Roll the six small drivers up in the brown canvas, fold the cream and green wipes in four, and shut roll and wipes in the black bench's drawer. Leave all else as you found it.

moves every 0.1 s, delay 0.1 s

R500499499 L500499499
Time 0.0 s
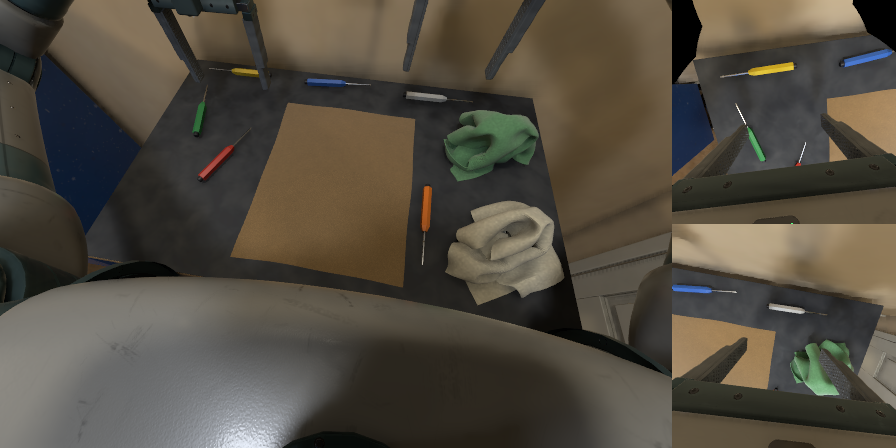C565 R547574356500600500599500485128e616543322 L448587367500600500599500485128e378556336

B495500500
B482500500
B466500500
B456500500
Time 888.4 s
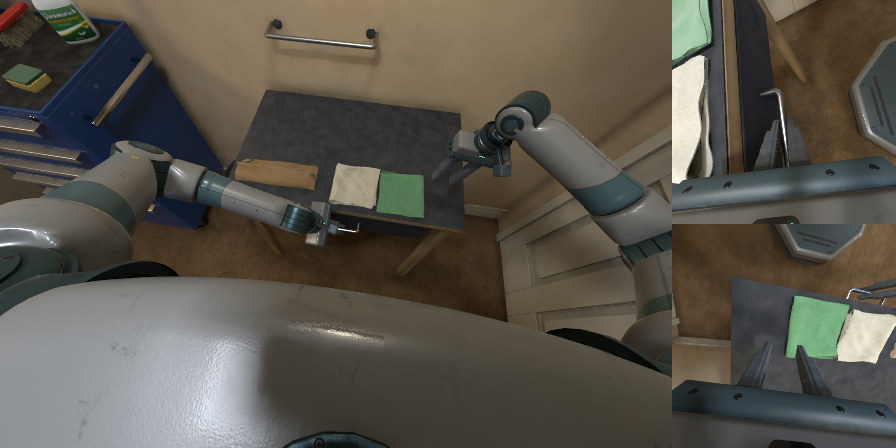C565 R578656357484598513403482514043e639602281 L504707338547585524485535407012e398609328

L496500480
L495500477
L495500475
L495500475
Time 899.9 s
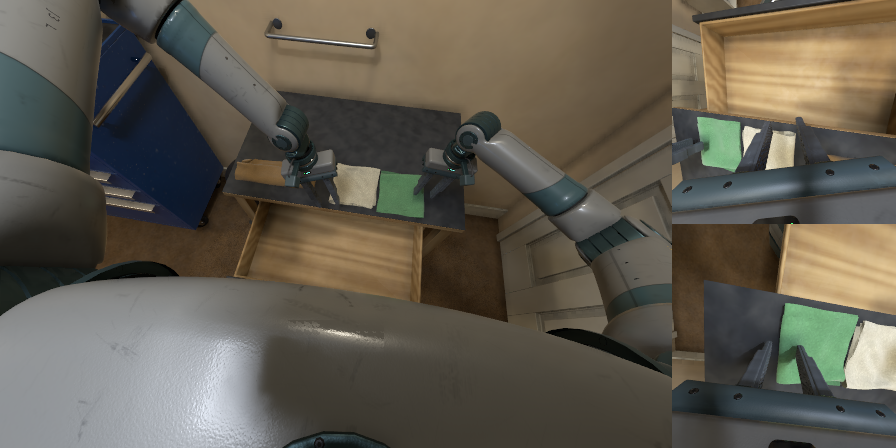C565 R569675356488599502402487515043e629610286 L494662341528596491404528501042e420534353

R500505500 L508510555507509508500e501535504
R500505500 L509515558504504509500e506547505
R499505500 L507516550502501509500e507546504
R499503499 L505513539502500507500e507540502
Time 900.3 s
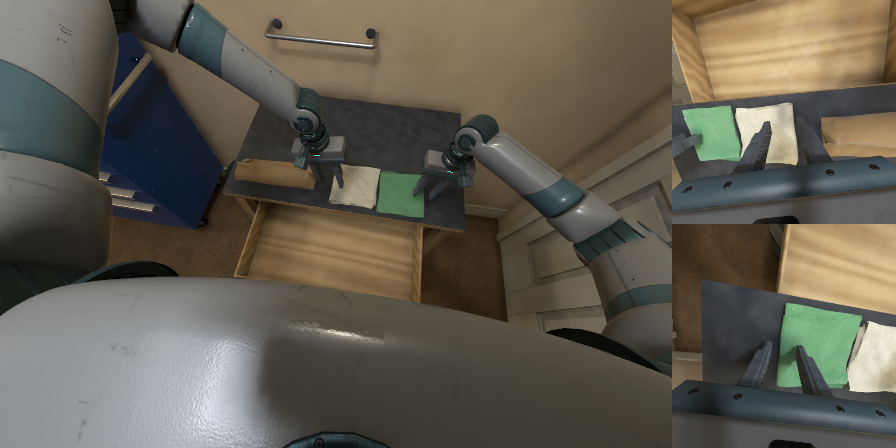C565 R569677356488599502402488516043e628611286 L498666361517598497403517515045e421547354

L502508523e506528501
L501503511
hold
L499500500
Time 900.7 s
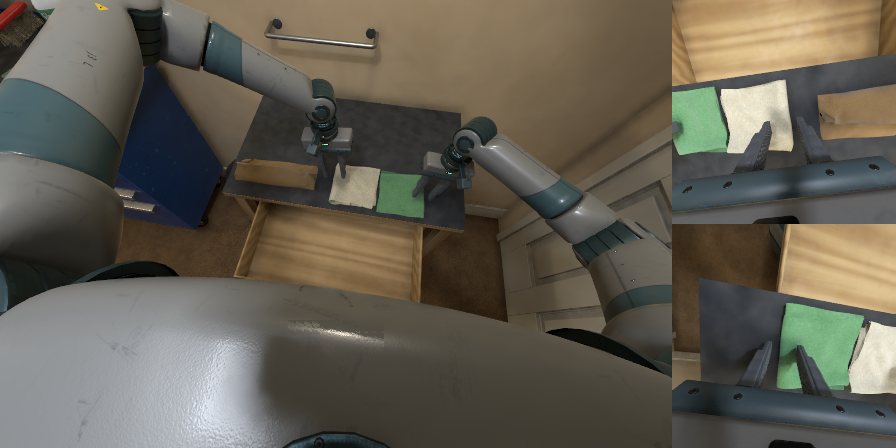C565 R569678356488599502402487515043e628612286 L499669369512599498402513515045e421554354

hold
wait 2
R500500499
hold
R500501499
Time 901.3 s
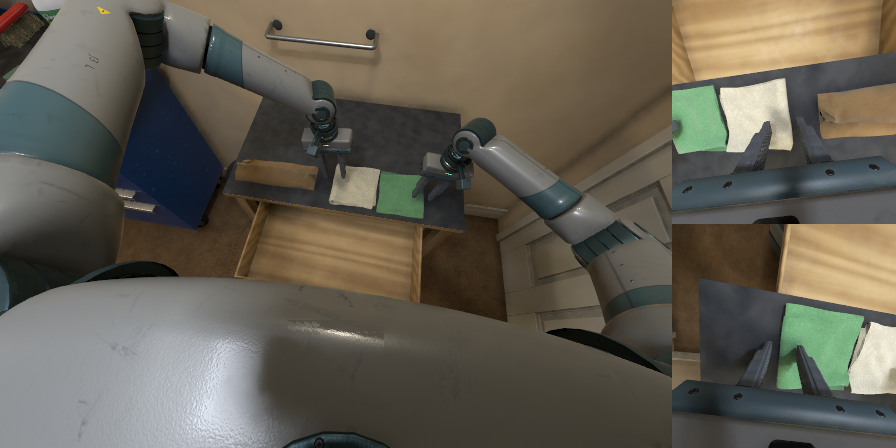C565 R569679356488599502402487515043e628612286 L499669369513599498402513515045e421554354

hold
hold
R499500499
hold
R499500500
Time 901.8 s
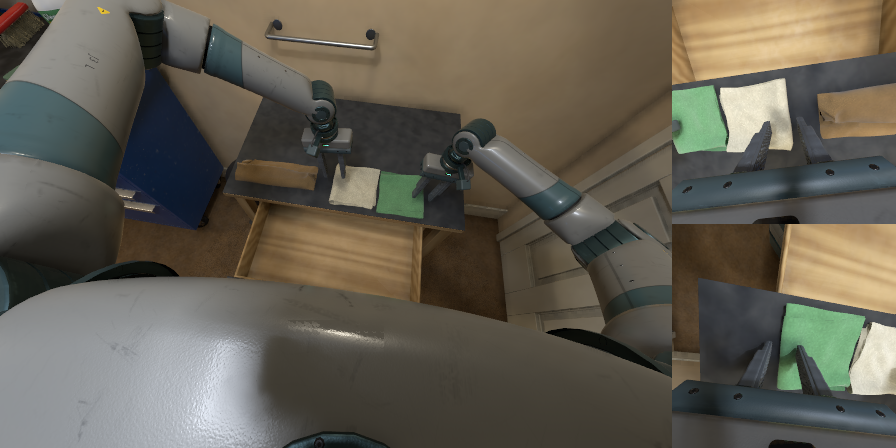C565 R569679356488599502402487515043e628612286 L499669369513599498402513515045e421554354

R498500500
R497500500500500501496
hold
R497499499501500502500
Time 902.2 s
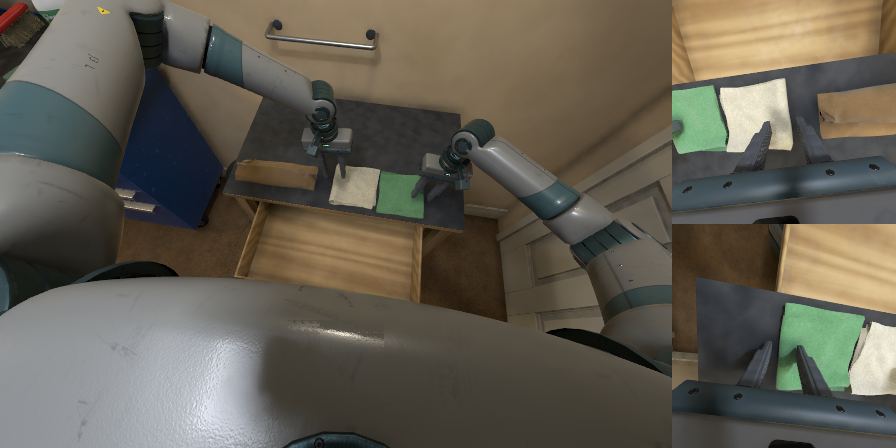C565 R569680356487599502402487515039e628612286 L499669369513599498402513515045e421554354

R496499499501500502496 L500499499500500501500
R496499500501500503500
R495499500500500503496
R496499500
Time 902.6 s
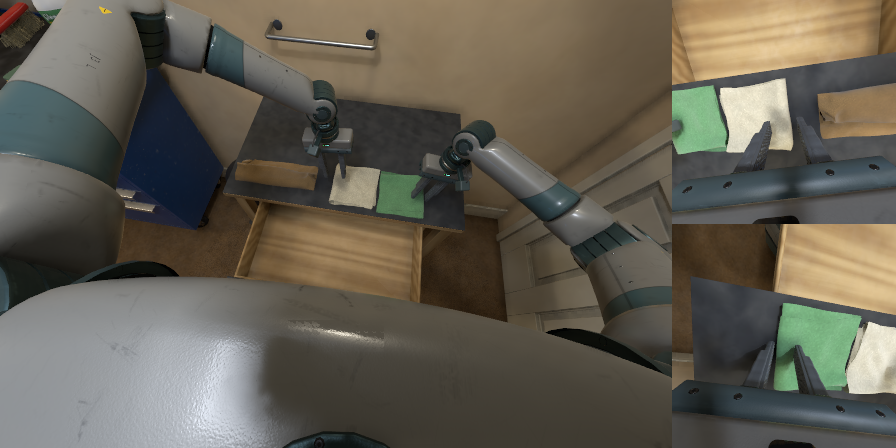C565 R568680356484599503402484515031e628613285 L499669369512599498402512515045e422554355

R496498500501500502496
R496499500501500503500
R496499500501500503496 L499499499
R496500500500500503500
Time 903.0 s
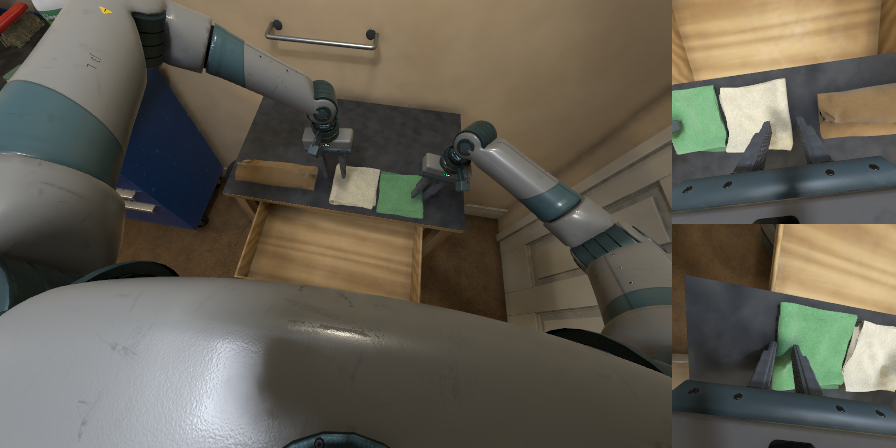C565 R566680356481598503403481515023e628613285 L499669369512599498402512515045e422554354

R496500500500500503496
R496500500
R497499499501500502496
R498499499
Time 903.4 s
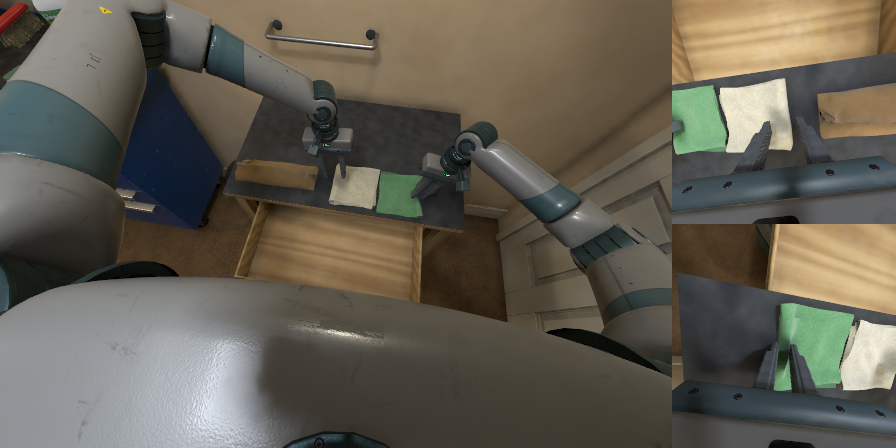C565 R565680356478598503404478515015e628613284 L499669370512599498402512515045e422554355

R499500499501500500496
R499500499500500500500
R499501499500500500497
hold
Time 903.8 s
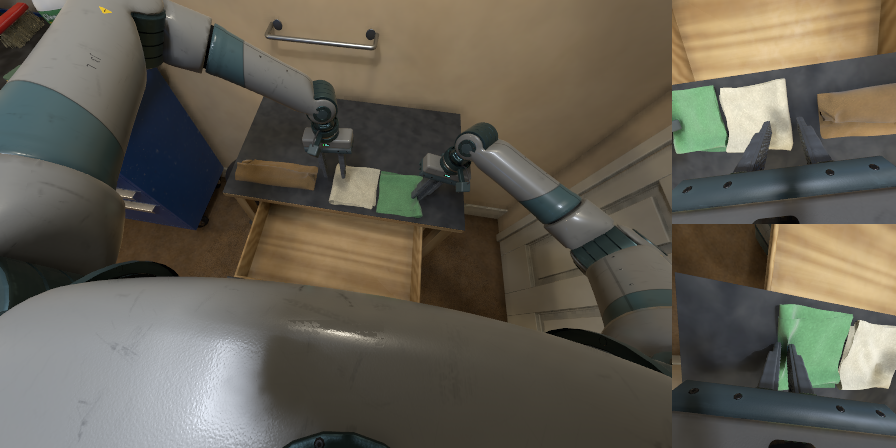C565 R565680356478597504404478515010e628614284 L499669370512599498402512515045e422554355

hold
hold
R499501500500500500497
hold
R498501499
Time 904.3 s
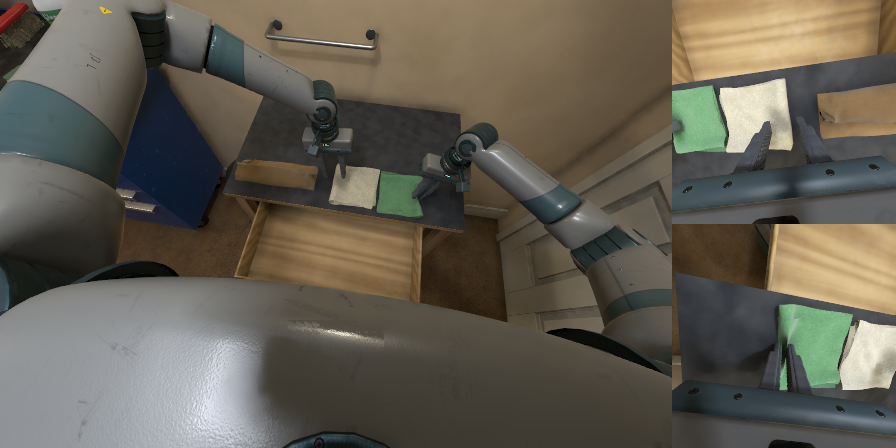C565 R565680357478597504404477515009e628614284 L499669370512599498402512515045e422554355

R498500499
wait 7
R498498500500500501500
R497495500501500503500
R497491500501500505500
R496489499501500507500
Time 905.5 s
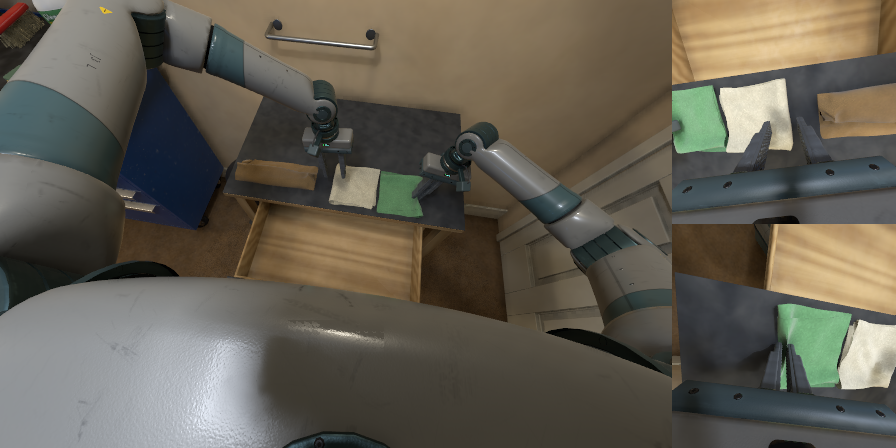C565 R565679357477597504404477515008e629613284 L499669370512599498402512515045e422554355

R497486500501500507497
R497485499501499508500
R495482500501499507500
R492480500501500507505
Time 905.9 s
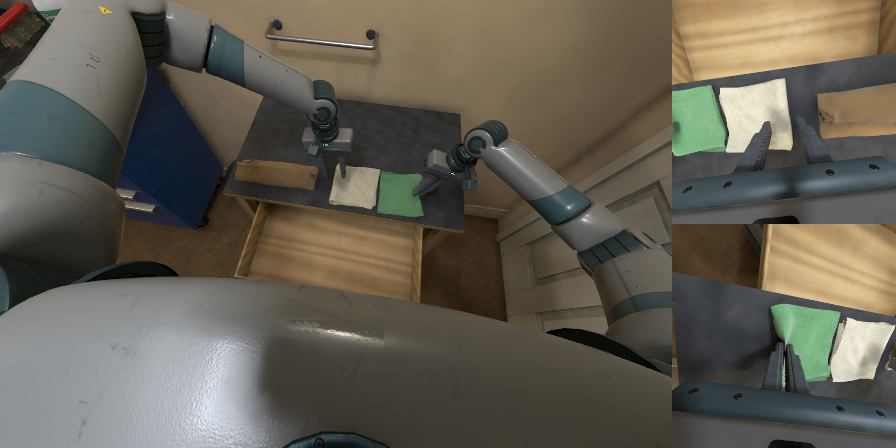C565 R564675357468595505406468514005e631612281 L499669370512599498402512515045e422554355

R489478501
R487478502
R486478502500500501500
R485478501
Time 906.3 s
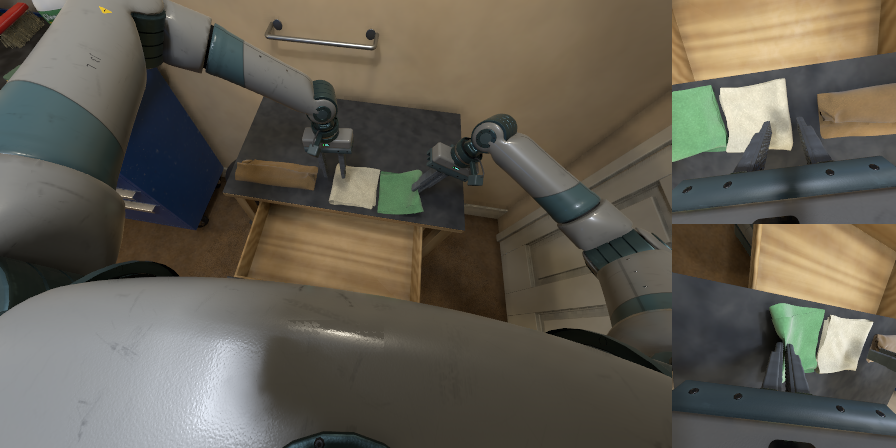C565 R560668357464593506408463514006e631611283 L499669370512599498402512515045e422554355

R485478501
R486478501500500498500
R487478501499499496500
R489479501499499494500
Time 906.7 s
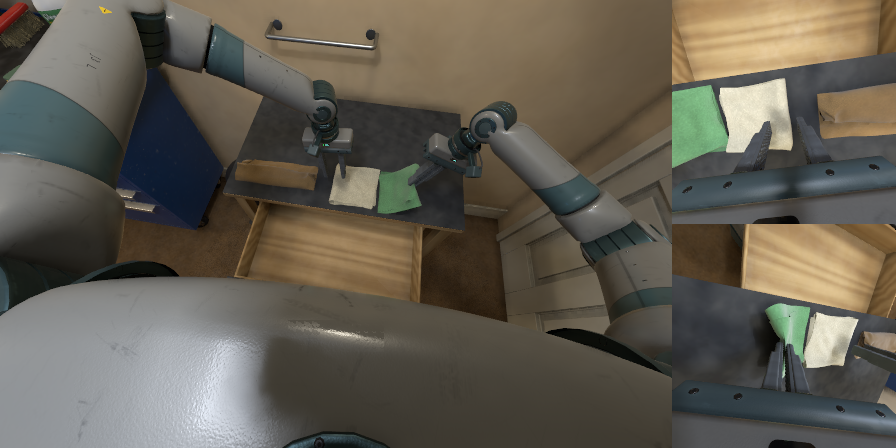C565 R556661358464593505408464514006e629609287 L499669370512599498402512515045e422554355

R490480501499500492500
R491482500499500492500
R493483500499500491500
R494483500498500491500
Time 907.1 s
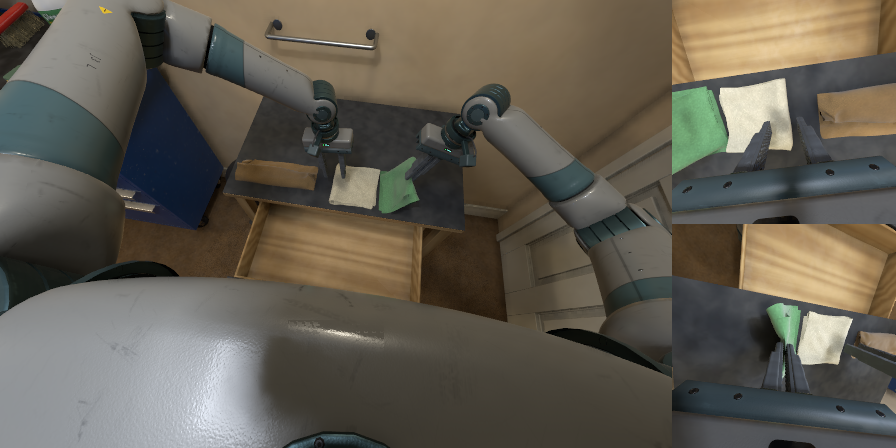C565 R553655358472596504405472514006e626606294 L499669369512599498402512515045e422554354

R493483500498500491500
R493483500498500491500
R494486500499500492500
R496489499499500494500
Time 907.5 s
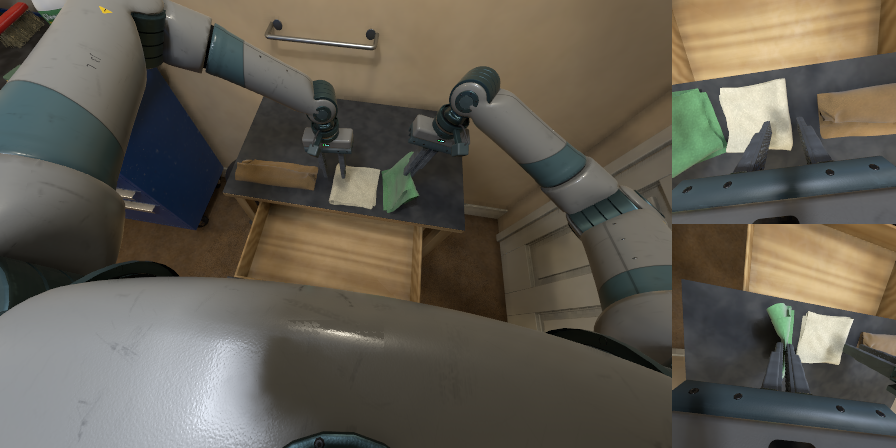C565 R550649359482598502403482515006e622603301 L499669369512599498402512515045e422554354

R498493499
hold
hold
hold
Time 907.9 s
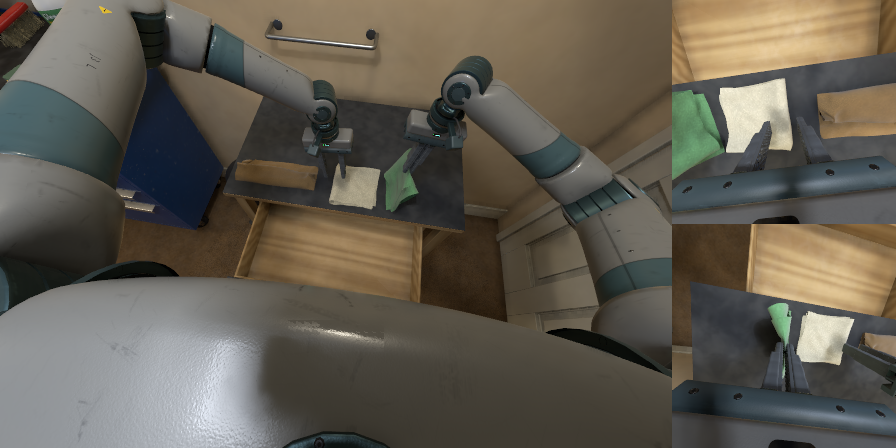C565 R550647359486599502402486515006e621602303 L499669369512599498402512515045e422554354

hold
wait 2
R499493498501500499500
R498487497e501490507
R497479495500500498500e504479512
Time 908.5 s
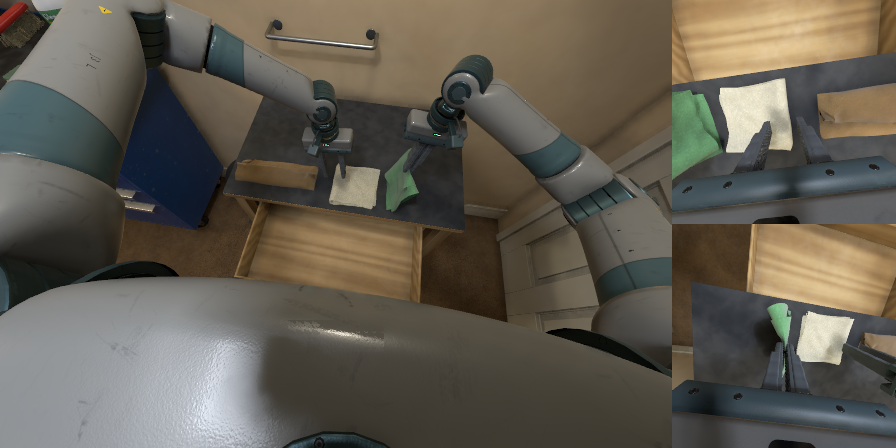C565 R550646358487599502402486515006e621601303 L499669369512599498402512515045e422554354

R497474492499500498500e506471514
R495474485499500498500e507470512
R494477478499500498500e508476507
R492485471e510479503
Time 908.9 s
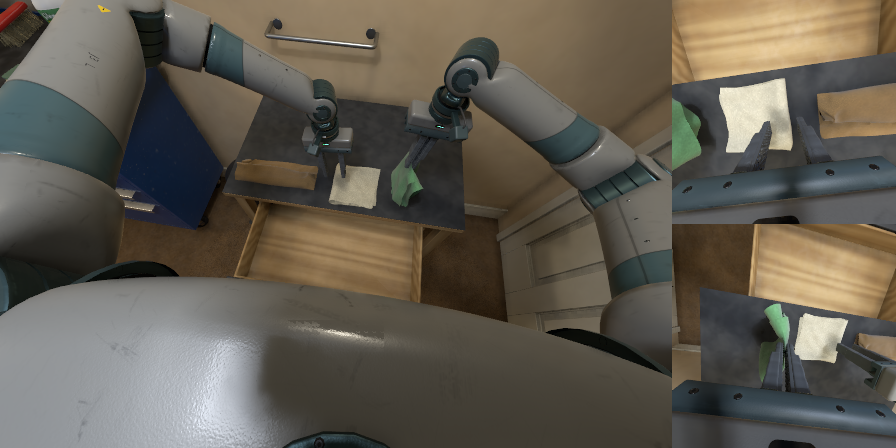C565 R549638355489599502402489515006e623593306 L499668369512599498402512515045e422554354

R492492465e510485499
R491497462
R491499461
R491499461
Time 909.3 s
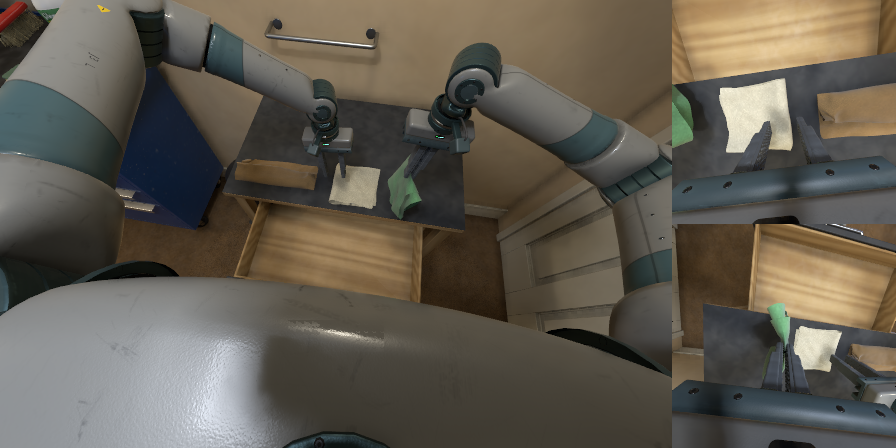C565 R546636344490599502402490515006e626587306 L499668369512599498402512515045e422554354

R491499461
R491499461
R491500461
R491500462e503495500
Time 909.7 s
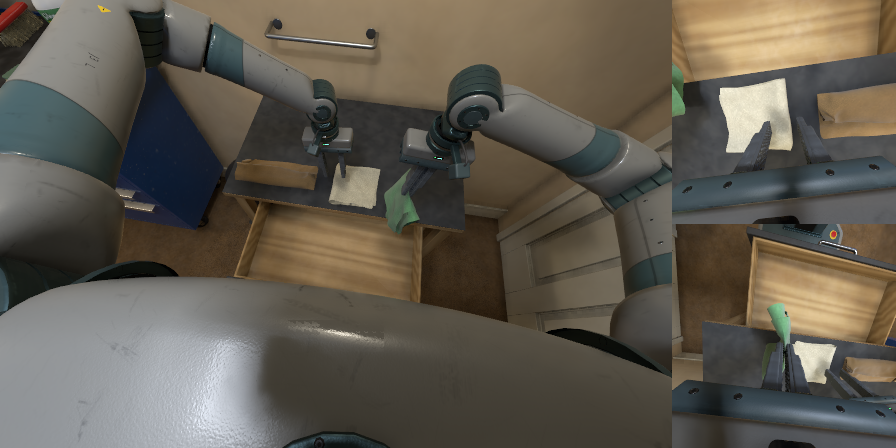C565 R543636332490599502402489515006e628589304 L499668369512599498402512515045e422554354

R490500462e502493502
R487502464e497496505
R482505467
R476510474
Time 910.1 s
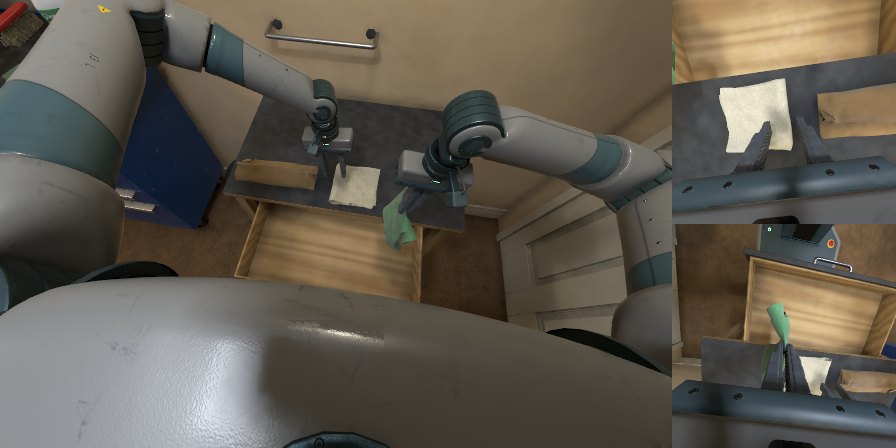C565 R539637318490599502402490515006e627589305 L499668370512599498402512515045e422554355

R472514481
R469517487
R468519490
R470521493
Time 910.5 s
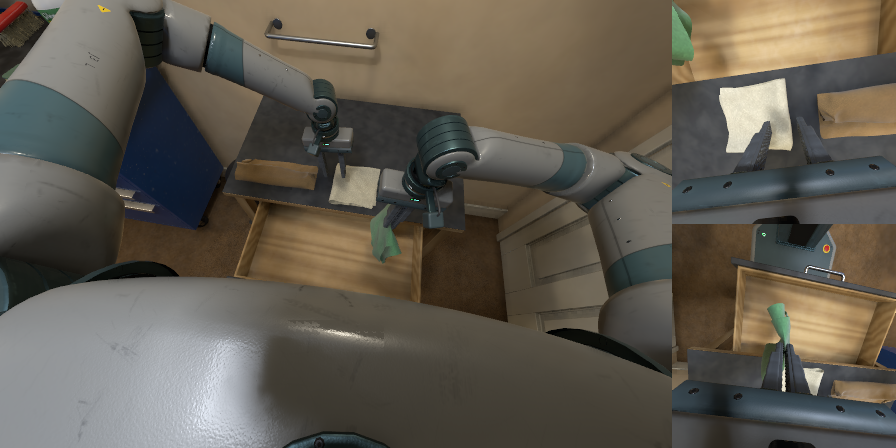C565 R529642313490599501402490515006e618595309 L499668370512599498402512515045e422554354

R473523494
R479526495
R485528497
R491530498
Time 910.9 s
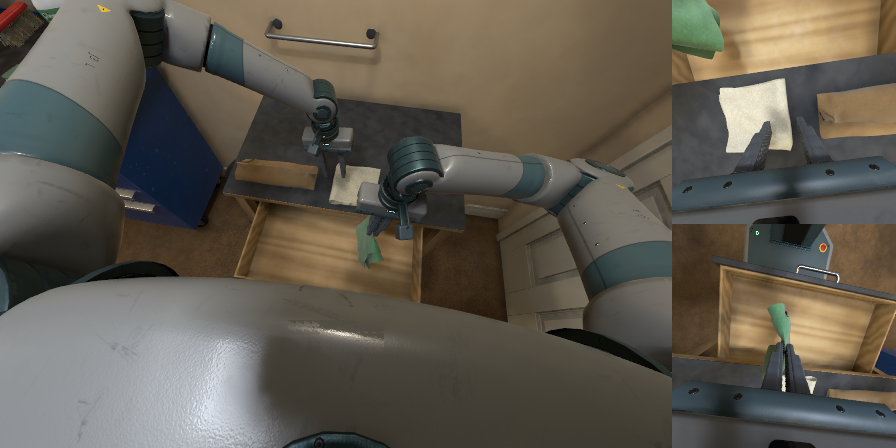C565 R522650312490599501402490515006e611600311 L499668370512599498402512515045e422554354

R493531499
R495531499
R496530500
R497525500
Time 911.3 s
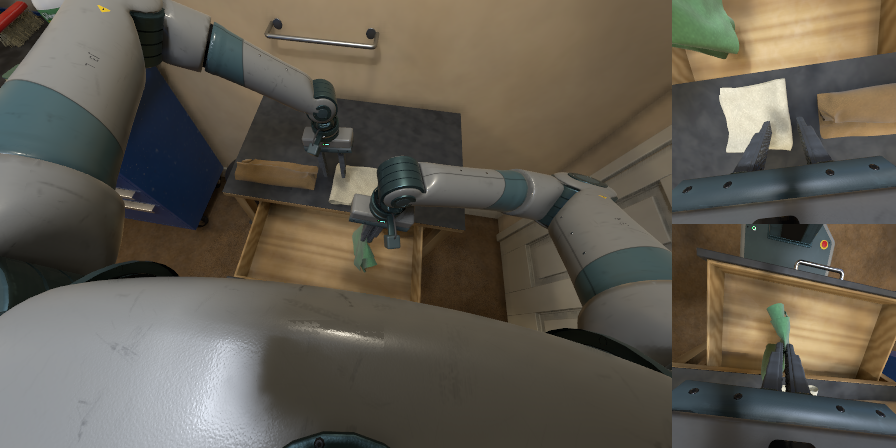C565 R519660311490599501402490515006e610606308 L499668370512599498402512515045e422554355

R498519500
R499511499
hold
hold
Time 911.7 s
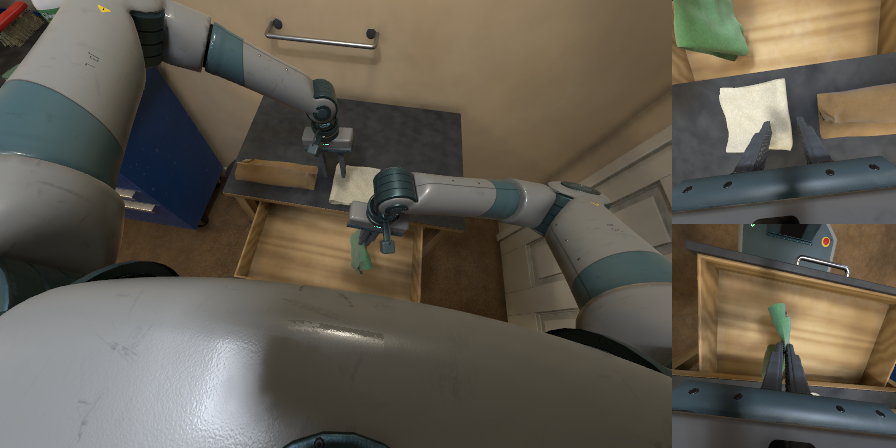C565 R519667312490599501402490515006e609610305 L499668370512599498402512515045e422554355

hold
hold
hold
hold
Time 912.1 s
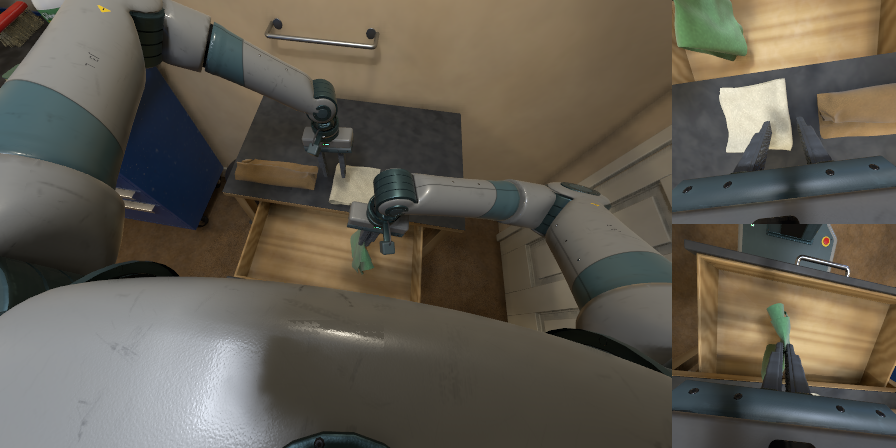C565 R519667312490599501402490515006e609610305 L499668370512599498402512515045e422554355

hold
hold
hold
hold
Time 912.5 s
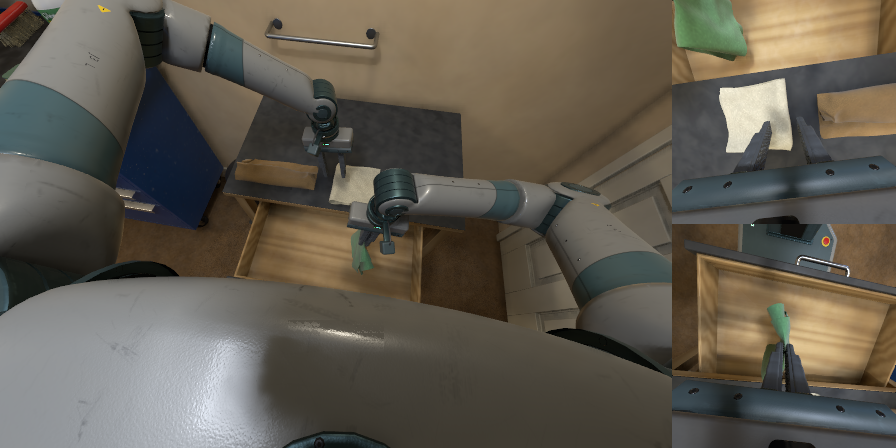C565 R519667312490599501402490515006e609610305 L499668370512599498402512515045e422554355

hold
R500503499501500501500
R501508499501500503500
R506510498501500505500
R512510497501500507500
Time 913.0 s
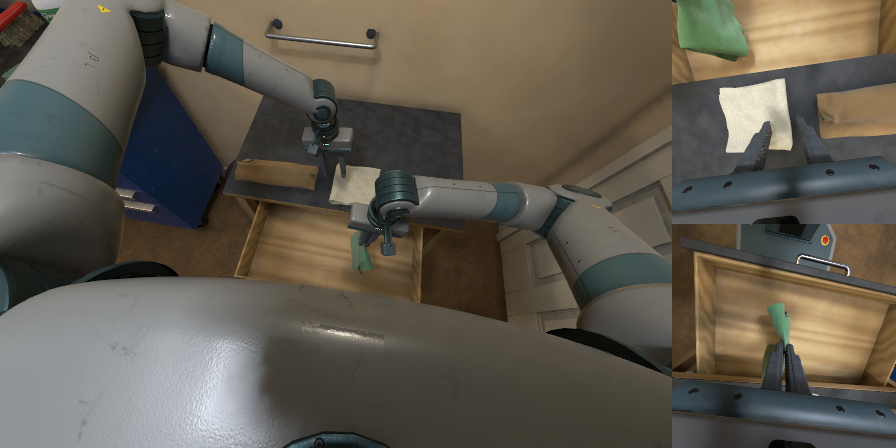C565 R519669312487599502402487515006e612611303 L499668370512599498402512515045e422554354

R517508497501500509500
R520506496502500509500
R521506496502500509500
R521506495502500508500e534496466
